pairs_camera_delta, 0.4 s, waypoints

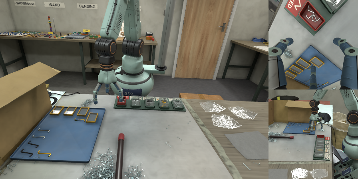R -132 38 811, -4 89 46, 21 46 -86, 123, tips 0 -69 147, 60 35 147, -60 35 147. Base. Camera 488, 4 -89 -45

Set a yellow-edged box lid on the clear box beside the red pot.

position x=-77 y=+22 z=-26 rotation rx=+0.8 ry=-25.7 rz=-13.0 grip=-29 thumb thumb_x=+0 thumb_y=+11 thumb_z=+0 index index_x=-16 index_y=-9 index_z=+0 middle middle_x=+15 middle_y=-9 middle_z=-1
